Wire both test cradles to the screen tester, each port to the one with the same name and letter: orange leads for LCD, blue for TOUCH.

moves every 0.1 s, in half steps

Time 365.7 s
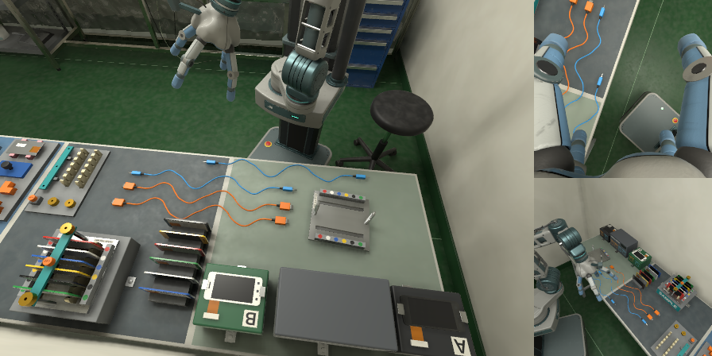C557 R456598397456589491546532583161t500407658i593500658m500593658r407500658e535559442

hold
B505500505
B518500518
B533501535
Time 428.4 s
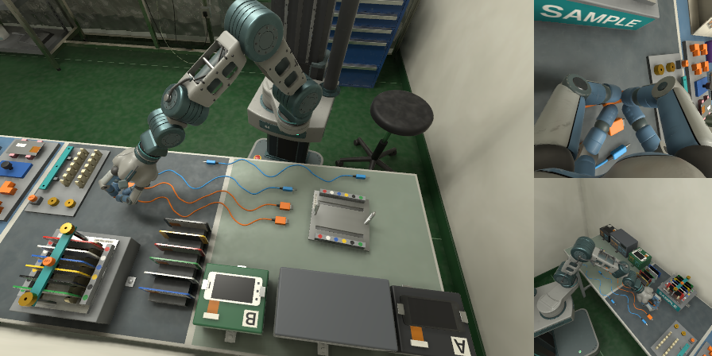C557 R394651339433569474449481584009t500484654i510500652m500512652r477500657e489567388

R477486500531488494500
R473486501535486495500t500503498i496500497m500495497r516500492
R471488498535486495500t500505497i492500496m500492496r520500490
R471494498535488495500t500507496i489500493m500489493r523500487
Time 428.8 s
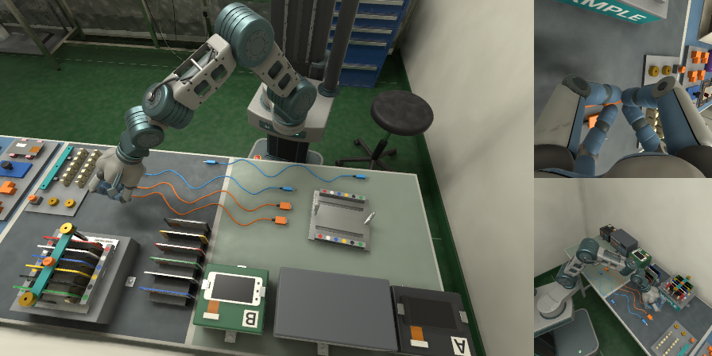C557 R388649339438577486440464571007t500485653i510500651m500511652r477500657e484569384

R472500496534488497500t500509496i487500492m500486492r526500485
R474506495536486498500t500510494i484500489m500484489r529500482
R476512495535486500500t500511493i482500487m500482487r532500479
R480520496535486500500
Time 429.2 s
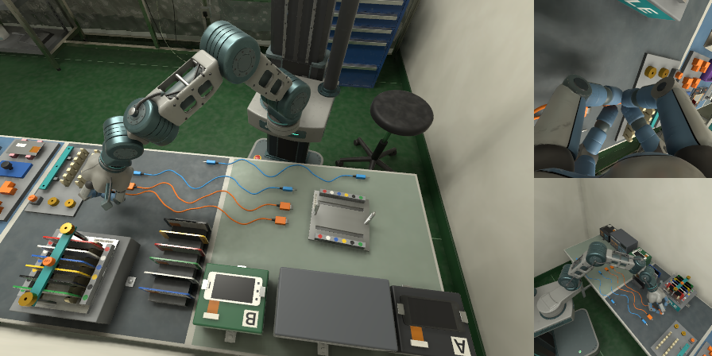C557 R383650339440580500433449554004t500487652i508500651m500510651r477500657e477575377

R485524496535488502500r532500480
R489526495535488502500t500510495
R495528495534488503500
R499528498526490503500
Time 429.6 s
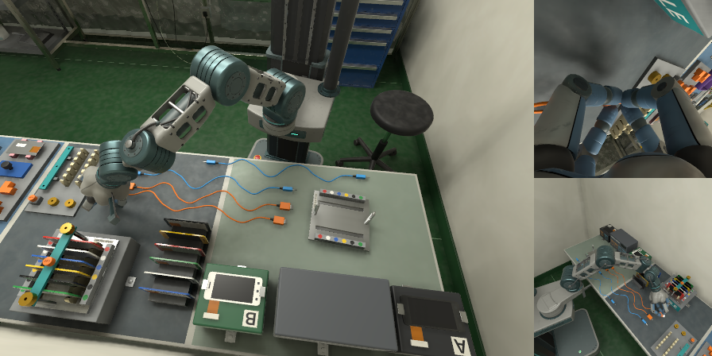C557 R380655339438577515429437532004t500487652i508500650m500510651r477500657e472582368

R501524496518492503500
R501520498t500506497i489500493m500489493r526500485
R501516498t500504498i491500495m500491495r523500487
R502510499500500500500
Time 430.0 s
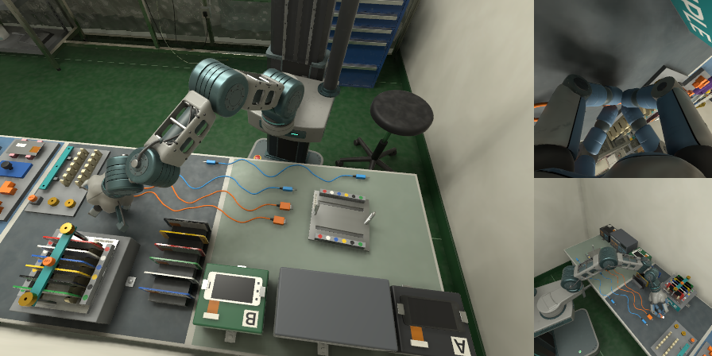C557 R381660338437575519429434525004t500487652i509500651m500510651r477500657e471586365

Rt500502500i494500497m500494497r520500490
R500500500t500499501i499500499m500499499r515500493
hold
Rr514500493
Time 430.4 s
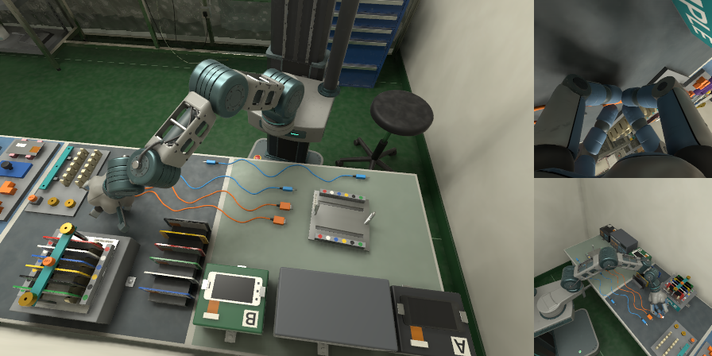C557 R381660338437575519429434524008t500485653i510500652m500512652r477500657e471586365

Rt500496501i504500501m500503501r509500495
R499498498t500488503i515500504m500513504r498500499
R499494496t500483504i522500505m500520505r490500500
R500492494t500485503i520500504m500518504r488500501
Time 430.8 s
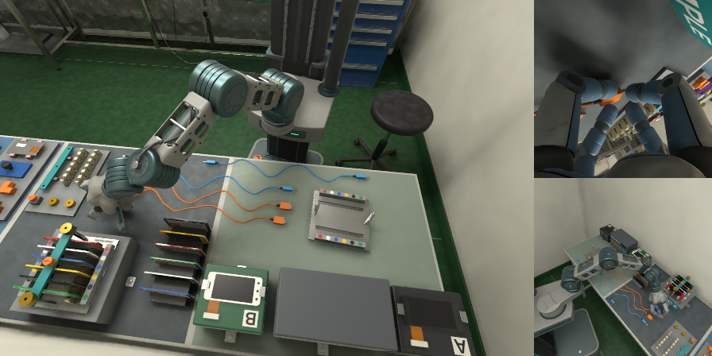C557 R381660338437575519429434524028t500475656i521500655m500522655r475500656e471586365

R502488492t500490502i512500503
R500486492t500497501r496500501
R500482494
R499482496t500501500
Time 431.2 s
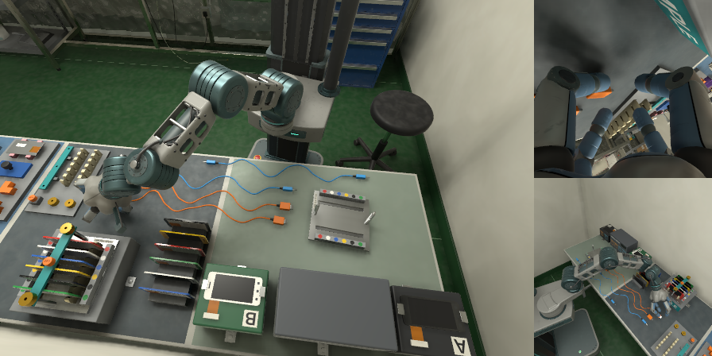C557 R381657336437575519429434524048t500466658i533500658m500533657r466500657e471586364

R502488499498502501500
R503496505496504501500
R506500510491506502500
R509500513486510504500
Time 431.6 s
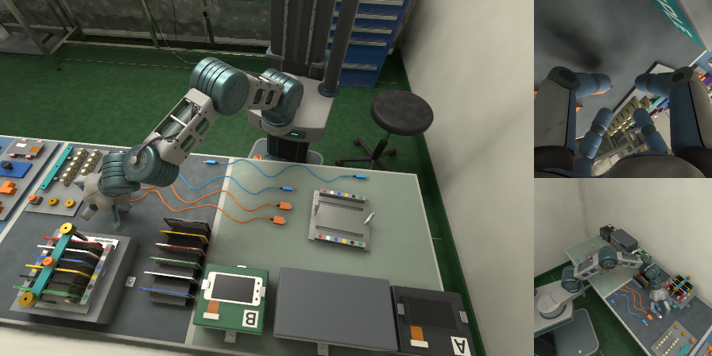C557 R381655337437575518430434529048t500466658i533500658m500533657r466500658e472584365

R512498516481514507500
R513498520476516510500
R514498523476518512500
R516498523476518512500
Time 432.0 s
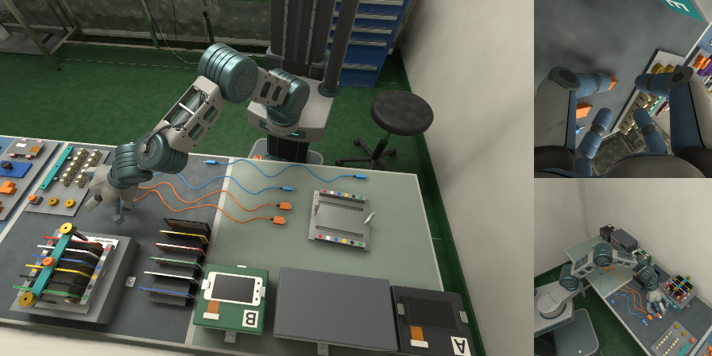C557 R384655341433573513439436547048t500466658i533500658m500533657r466500658e478580370

R517500521478518512500
R514500523477520514500e531490515
R514498523477520514500e530494513
R515500521479518515500e528498510
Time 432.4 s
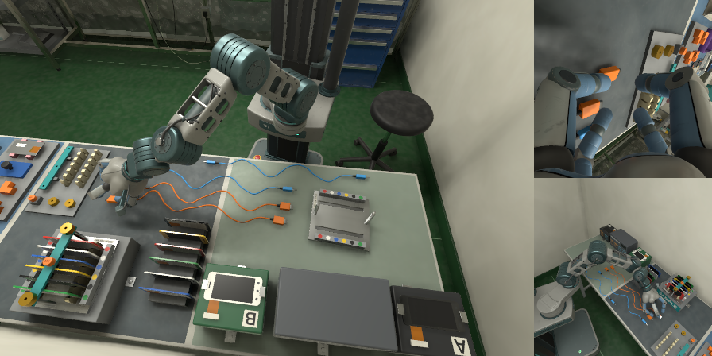C557 R387655345428568511453440565048t500466658i533500658m500533657r466500658e484577373

R512500518484514514500e521498506
R511500513487512511500
R507500510492508508500
R504500507495506505500
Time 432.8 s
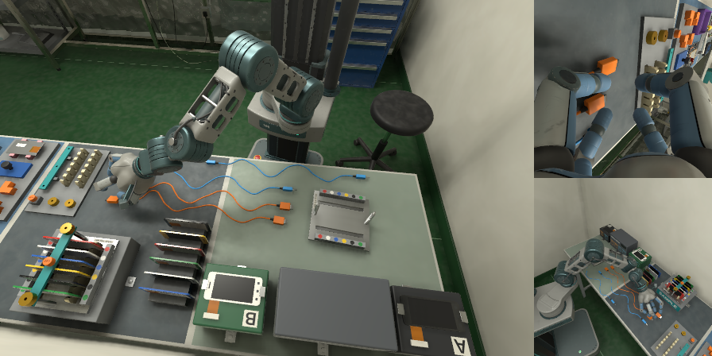C557 R389654348423563510464444575048t500466658i533500658m500533657r466500658e487577375

R503500505
hold
hold
hold
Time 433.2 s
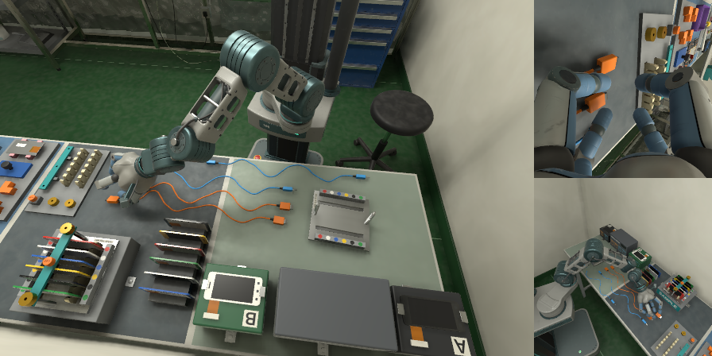C557 R389654349423563511466445576048t500466658i533500658m500533657r466500658e488577375

R491502489499504502500
R481506478499508502500
R476514468502510501500
R474518466502510501500
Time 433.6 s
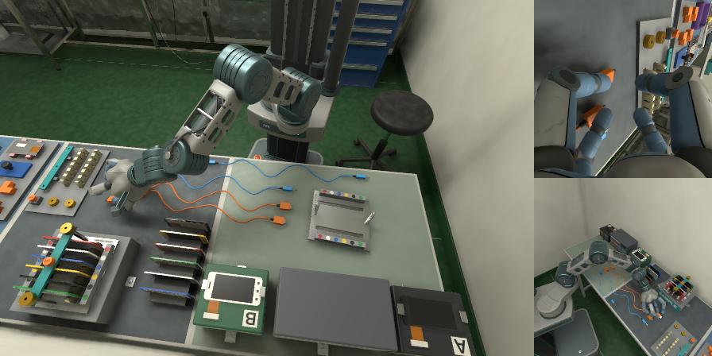C557 R386656344423562516471444578048t500466658i533500658m500533657r466500658e484581370

R480520476
R487518486499504502500
R495512495
R499510498
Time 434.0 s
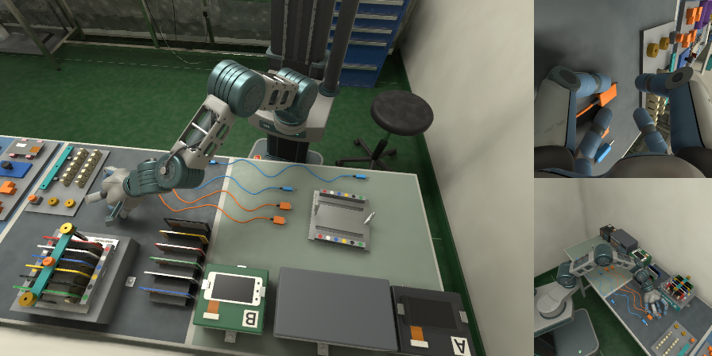C557 R383660341423562518473444579047t500467658i533500658m500533657r466500658e481586365

hold
hold
hold
R501504498t500506500i494500500m500495501r506500500
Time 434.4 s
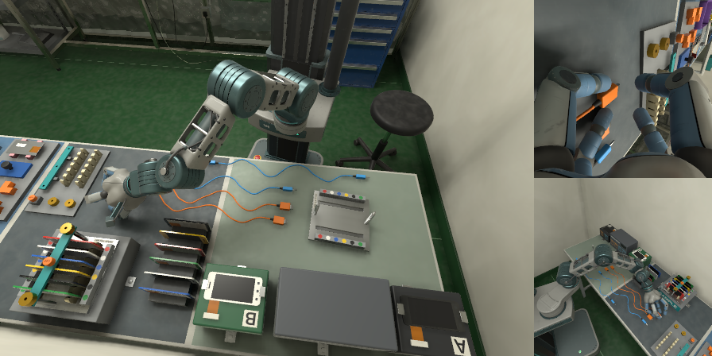C557 R383660341423562518473444579047t500467658i533500658m500533657r467500657e481587365

R499508498t500512500i488500500m500489501r512500500
R499510498t500512500i487500500m500489500r512500500
R498508499t500507500i487500500m500487500r505500500
Rt500505497i495500497m500494497r507500497
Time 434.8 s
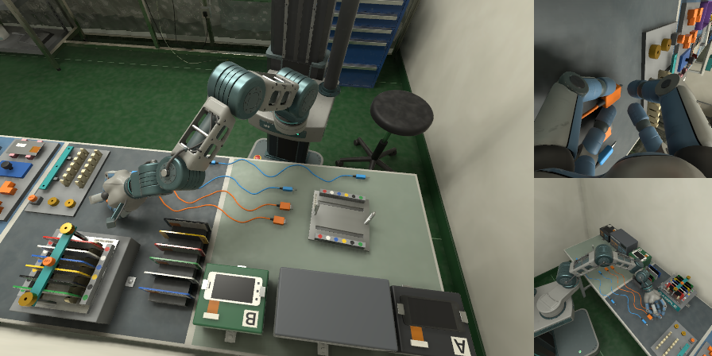C557 R383661341423561518473444579027t500474659i519500658m500520658r474500659e480587365

Rt500514492i485500490m500484490r521500489
R498502499t500522487i475500482m500475482r532500481
R500494500t500524487i475500483m500475483r534500479
R500480500t500521489i486500491m500486491r530500482
